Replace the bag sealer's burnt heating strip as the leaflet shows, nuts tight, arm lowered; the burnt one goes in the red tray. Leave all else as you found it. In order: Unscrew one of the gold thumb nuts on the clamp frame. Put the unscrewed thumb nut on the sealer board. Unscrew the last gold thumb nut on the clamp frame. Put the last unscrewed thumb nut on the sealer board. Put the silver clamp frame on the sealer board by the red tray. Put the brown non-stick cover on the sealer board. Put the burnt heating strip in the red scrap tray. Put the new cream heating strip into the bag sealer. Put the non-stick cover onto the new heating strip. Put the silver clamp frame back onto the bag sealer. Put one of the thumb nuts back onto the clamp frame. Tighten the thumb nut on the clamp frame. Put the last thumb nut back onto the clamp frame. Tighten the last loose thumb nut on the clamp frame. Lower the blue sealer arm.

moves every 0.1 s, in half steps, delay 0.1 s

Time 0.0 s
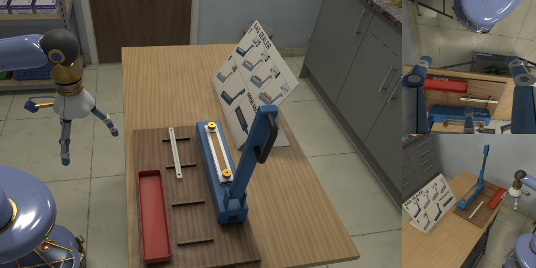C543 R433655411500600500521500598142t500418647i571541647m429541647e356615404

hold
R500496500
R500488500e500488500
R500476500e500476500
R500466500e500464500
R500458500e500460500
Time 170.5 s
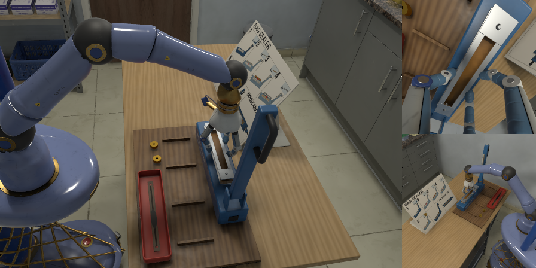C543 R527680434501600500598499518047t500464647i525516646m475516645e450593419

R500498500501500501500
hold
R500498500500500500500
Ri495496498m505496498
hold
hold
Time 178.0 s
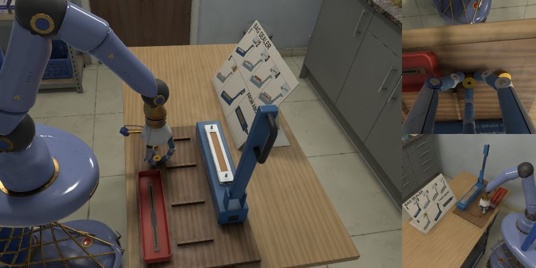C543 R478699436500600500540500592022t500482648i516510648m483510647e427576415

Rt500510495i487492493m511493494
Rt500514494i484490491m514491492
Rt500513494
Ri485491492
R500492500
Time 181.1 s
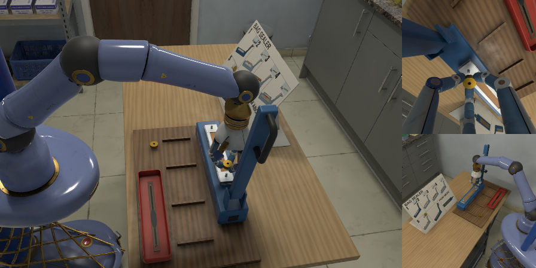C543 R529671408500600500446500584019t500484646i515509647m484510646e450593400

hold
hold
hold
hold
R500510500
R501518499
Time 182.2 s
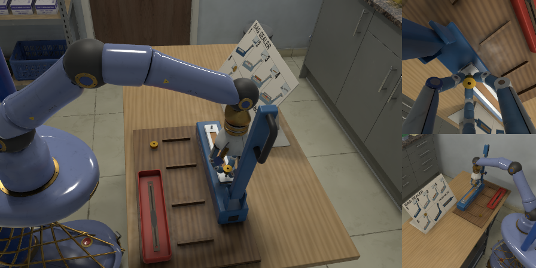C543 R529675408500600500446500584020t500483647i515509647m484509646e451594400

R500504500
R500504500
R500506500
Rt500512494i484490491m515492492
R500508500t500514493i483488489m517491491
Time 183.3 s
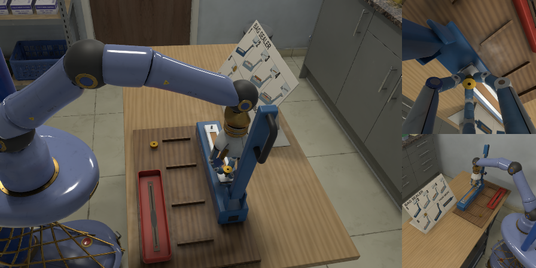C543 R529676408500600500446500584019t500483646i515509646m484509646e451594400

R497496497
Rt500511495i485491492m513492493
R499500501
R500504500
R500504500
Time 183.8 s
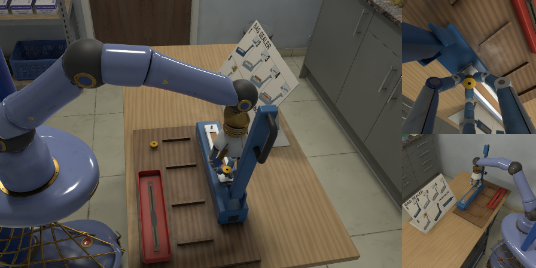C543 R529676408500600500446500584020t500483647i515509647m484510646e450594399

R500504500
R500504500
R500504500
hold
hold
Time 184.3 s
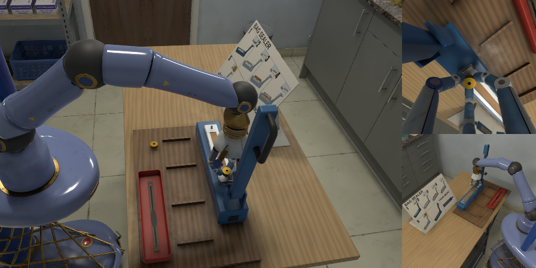C543 R529677408500600500446500584020t500483647i515509647m484510646e451594399

hold
R500500500
R500504500
R500506500
R500504500
R499502499
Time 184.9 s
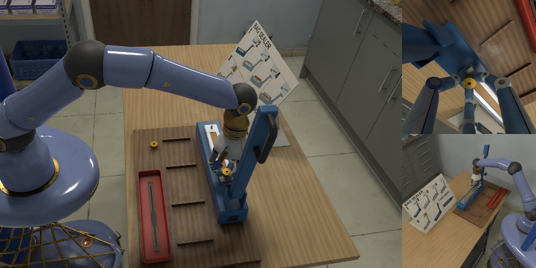C543 R529678408500600500446500584020t500483647i515509647m484510646e451594399

hold
Rt500512494i484490491m514491492
Rt500514494i482489490m516489491
R500500500500504500500t500516492i480488488m519488489
R500500500500516500500
R500500500500534500500t500514493i483489490m516490491
R499500499500564500500t500511495i486491492m513491493
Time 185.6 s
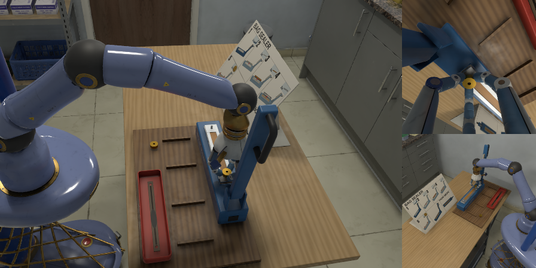C543 R529678408500600500453500588019t500483646i515509647m484509646e451594400

R499502499500590500500
R499502499499602501500t500512494i484491491m514491492
R500500500499606501500t500514494i482489490m517489491
R500500500500606500500t500515492i481488488m519488489
R499500499500606500500t500516492i480488487m519488488
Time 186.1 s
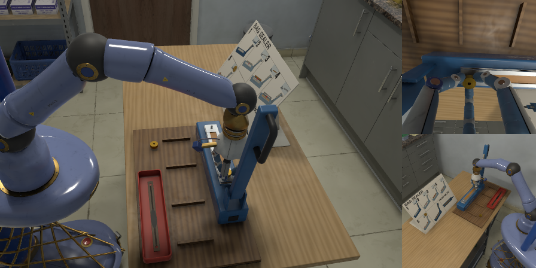C543 R529678408500600500538500592019t500483646i515509647m484510646e451593404

R500500497500606500500i479488487
R501500499499606501500
R501500499499606501500
R500500497500604500500
R500500497499604499500
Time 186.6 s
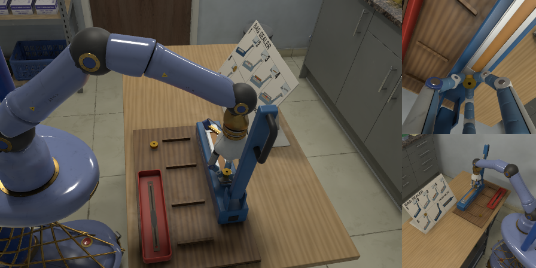C543 R529679408500600500598500518019t500484646i516509647m485510645e451593410

R500500497497606500500m517487489
R500500497499606501500
R500500497500606500500
R500500497499606499500
R499500496499606501500
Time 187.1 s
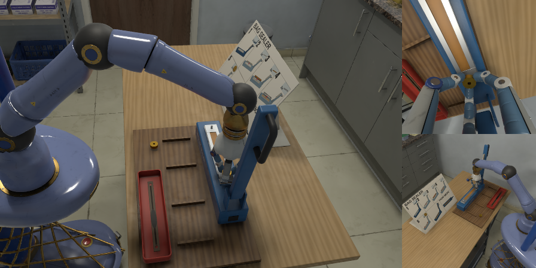C543 R529679408500600501568500427019t500483646i516508647m485509645e451594416

R499500496499606501500
R499500496499604501500
R499500496499604499500i478490487m517488490
R499500496499606499500
R499500496499606501500
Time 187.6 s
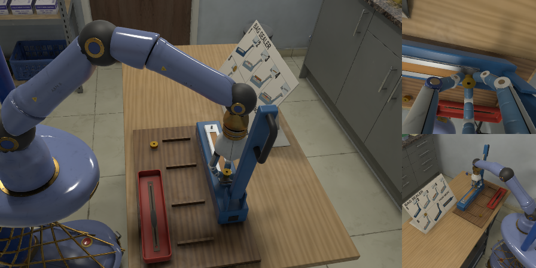C543 R529679408501600501476501403019t500482647i515508646m484508646e452595422

R499500496499606501500
R499500496499606501500
R497498497500598500500i481489488m519490489e505512527
R497498497500562500500
hold
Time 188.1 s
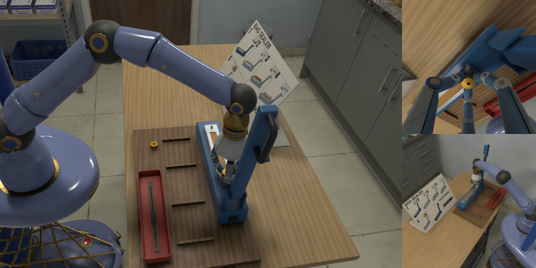C543 R529679408500600501408501462019t500482647i514509646m483508646e452597428

hold
hold
R499500499499496501500t500509496i490494495m510495495
R499500499499494501500t500499500i499500500m501500500
R499500499500486500500i501500500m499500500
R499500499500474500500t500499500i501501500m499501500
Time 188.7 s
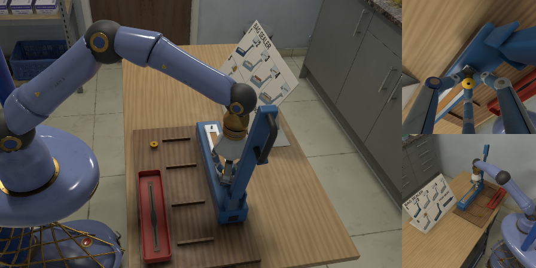C543 R529679408500600500407500464021t500481647i514509646m482508646e453598429

R499500499500442500500t500499500i502501500m499501500
R499500499500410500500t500498500i502501500m499502500
R500500500500396500500t500497499i503502499m497503499
R500500500500394500500t500497499m498501500
R500498500500394500500t500498499i502501500m499500500
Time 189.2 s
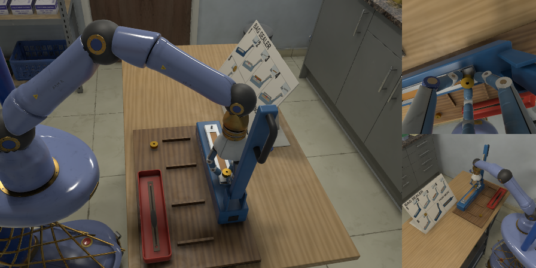C543 R529679408500600500445500417028t500477647i517510646m480510646e452596425

R499498501501394501500i502501501m501500500
R500500500501394501500m501501500
R500500500501394499500t500501500i502500500
R500500500501394499500
R500500500500394500500i501500500m500501500
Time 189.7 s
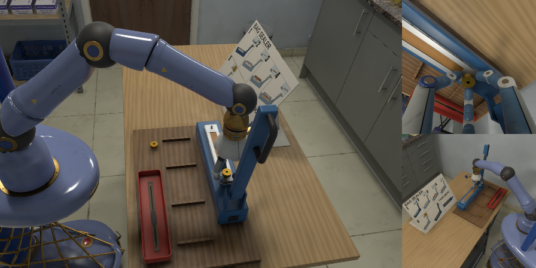C543 R529679408500600500541500409032t500475646i520512646m479511646e451594418

R500500500500394500500
R500498500500394500500
R500498500501394501500
R500500500501394501500
R500500500500394500500
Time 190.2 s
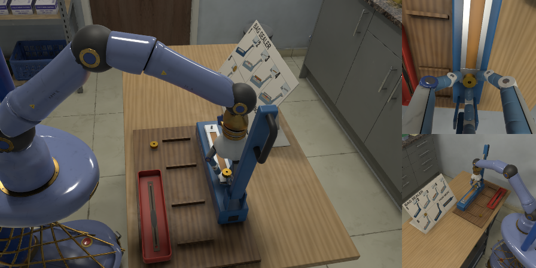C543 R529679408500600500599500486032t500476646i521512646m479512646e451593412

R500500500501394499500
R500500500501394499500
R500500500500394500500
R499498501500394500500
R499500501500396500500
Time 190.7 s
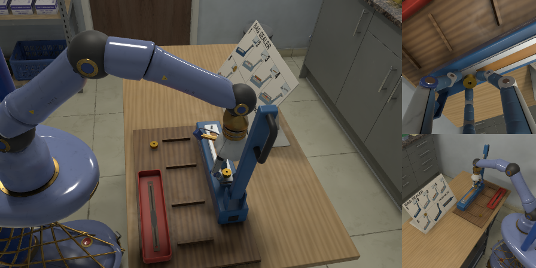C543 R529679408500600500565500576032t500476646i521512646m479512646e451593406

R500500500500396500500
R500500500500394500500e501502484
R500500500501394501500
R499500501501400501500
R500500500501438499500
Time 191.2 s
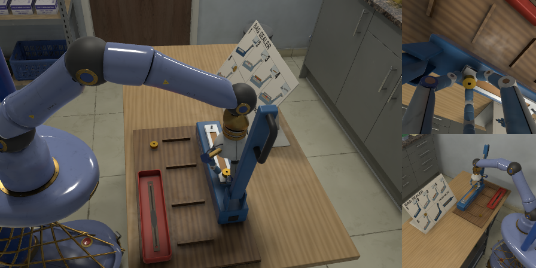C543 R529679408500600500471500596032t500476646i521512646m479512646e451594401

R500498500
R499498499500498500500
hold
R500500500t500502500i498499500m502499500
R500500500500502500500t500504500i496498500m504498500
R500500500500504500500t500504500
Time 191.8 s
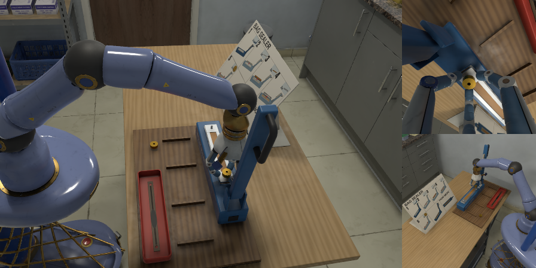C543 R529679408500600500446500584031t500477646i520512646m480512646e451594399

R500498500500506500500t500504500i496498500m504498500
R500498500500506500500t500504500i496498500m499500500
R500500500500514500500t500499500i496497500
R500500500500528500500t500505498i493496497m508495497
R499500501500560500500t500510495i487493492m515491493
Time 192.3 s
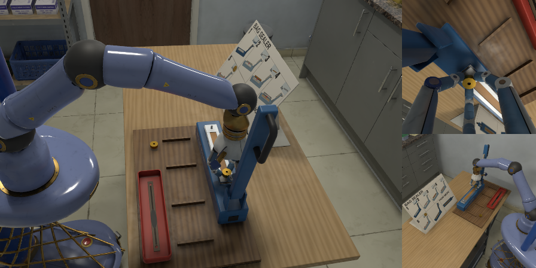C543 R529679408500600500452500588024t500481647i517509647m481511647e451594399

R499500501500590500500i488494493m513492494
R500500500499602501500t500510495i486494492m513491493
R500498500499604501500t500511495i484493492m515490492
R499498501500606500500t500513494i482492490m517489490
R500498500500606500500t500514493i480491488m519488488
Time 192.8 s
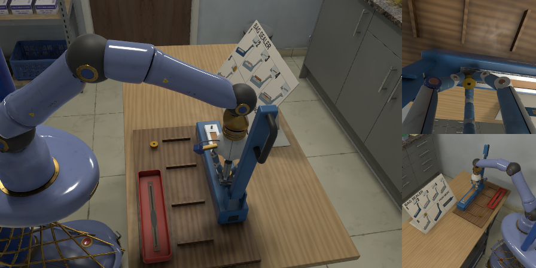C543 R529679408500600500529500596020t500483646i516507646m484510646e451593404

R500498500499606501500m519488489
R500498500499606501500m518487489
R500498500500606500500
R500498500500606500500
R500498500499604501500
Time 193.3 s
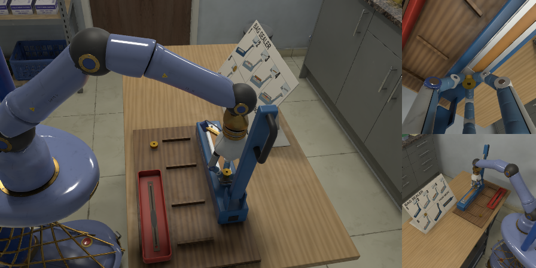C543 R529679408500600500596500527020t500483646i516507646m484510646e451593410

R500498500499604501500
R501498499499606499500
R501498499499606499500
R500498497500606500500i480492489
R500498497500606500500
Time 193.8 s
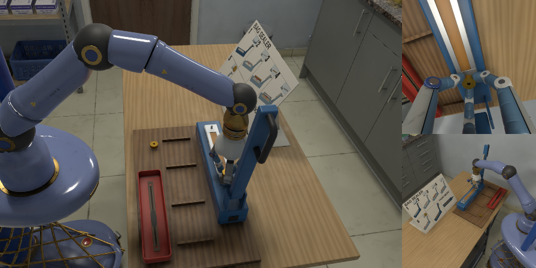C543 R529679409500600500575500434020t500483646i516507646m484510646e451594416

R499498499500604500500
R499498499499604501500
R499498499499606501500
R499498499499606499500
R499498499499606499500e502508530
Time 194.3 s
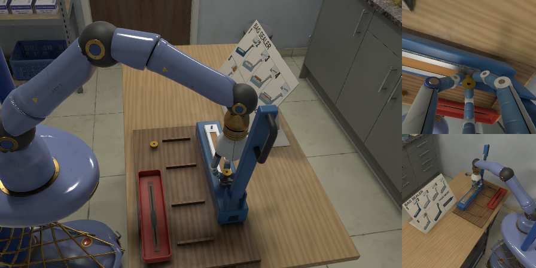C543 R529679408500600500485500401020t500482646i516507646m484510646e452595421

R499498499500606500500
R499498499500604500500
R499498499499596501500
R499498499499560501500
R500498500500522500500i481493490
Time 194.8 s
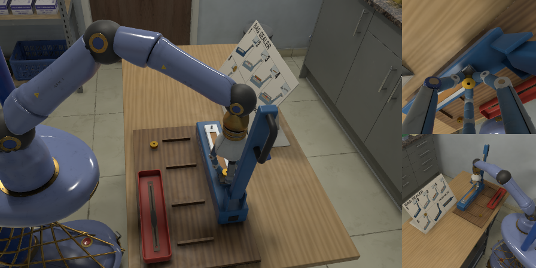C543 R529679408500600500410500456019t500482646i515507646m484509646e453598428

Rt501512494i484495492m515489491
Rt501510496i487496494m512491493
hold
hold
Rt501510495
R500496500
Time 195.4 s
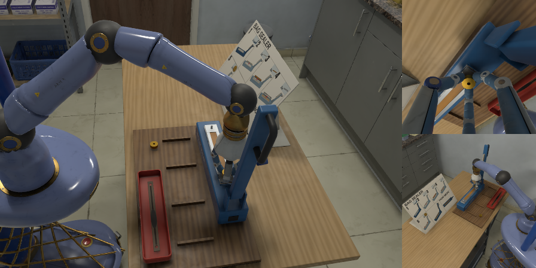C543 R529679408500600500406500465020t500482646i515508646m483509646e453598429

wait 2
R499498501500498500500t501507497i490497496m510493495
R499498501500496500500t500503499i497499499m504497499
R500496500500488500500t500499500i501500500m499500500
R499498499500474500500t500499500i501500500m499501500
R497498500500442500500t500498499i501501499m499501499
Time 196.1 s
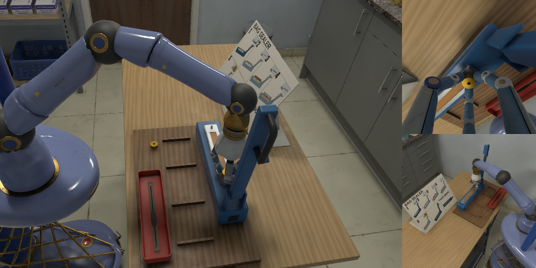C543 R529679408500600500409500459023t500481646i517509647m482510647e453598428

R497498500500412500500t500498499i501501499m498501499
R497500500500398500500t500498500i502501500m498501500
R499500499500394500500i502501500m499501500
R499500499500394500500
R499500499500394500500i502501500
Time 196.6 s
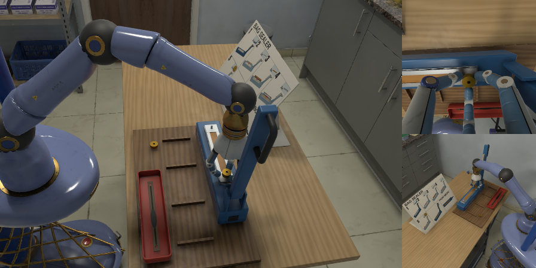C543 R529679408500600500472500404028t500478646i519510646m480511646e452595424

R499500499501394501500t500499500m499500500
R499498499503394500500i501501500
R501500499501394499500
R500500500500394500500t500499500
R500500500500394500500
